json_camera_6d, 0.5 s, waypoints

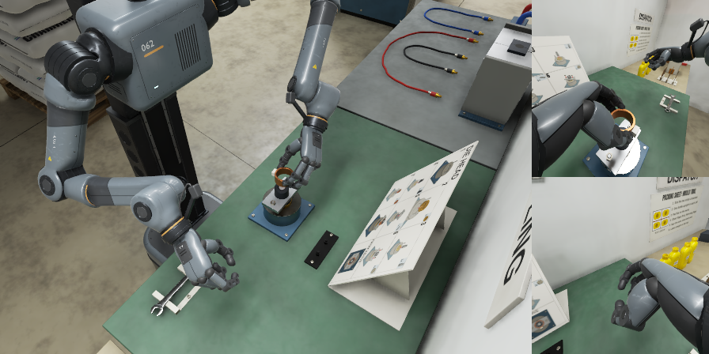R -66 201 801, 73 39 56, 11 75 -66, 9, tips 17 28 108, 26 64 109, 6 44 75, -13 40 66. L 51 -8 988, -61 66 44, -30 -70 64, 43, tips 17 -18 123, 26 -77 125, 6 -78 124, -14 -43 56. Base. Camera 918, -3 -65 -76
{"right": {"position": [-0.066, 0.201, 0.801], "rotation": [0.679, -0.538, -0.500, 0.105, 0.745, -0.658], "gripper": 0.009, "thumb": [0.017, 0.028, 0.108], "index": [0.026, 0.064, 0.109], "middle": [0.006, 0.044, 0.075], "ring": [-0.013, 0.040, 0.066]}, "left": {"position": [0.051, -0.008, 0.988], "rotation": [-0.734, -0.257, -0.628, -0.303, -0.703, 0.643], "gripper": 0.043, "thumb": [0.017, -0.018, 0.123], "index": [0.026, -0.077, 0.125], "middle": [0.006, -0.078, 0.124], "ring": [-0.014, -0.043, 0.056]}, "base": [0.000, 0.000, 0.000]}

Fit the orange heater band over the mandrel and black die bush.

{"right": {"position": [-0.065, 0.200, 0.801], "rotation": [0.680, -0.538, -0.499, 0.106, 0.745, -0.659], "gripper": 0.009, "thumb": [0.017, 0.028, 0.108], "index": [0.025, 0.064, 0.109], "middle": [0.006, 0.044, 0.074], "ring": [-0.013, 0.040, 0.066]}, "left": {"position": [0.053, 0.007, 1.006], "rotation": [-0.743, -0.277, -0.609, -0.267, -0.712, 0.650], "gripper": 0.028, "thumb": [0.020, -0.048, 0.115], "index": [0.025, -0.060, 0.122], "middle": [0.006, -0.064, 0.120], "ring": [-0.013, -0.043, 0.056]}, "base": [0.000, 0.000, 0.000]}
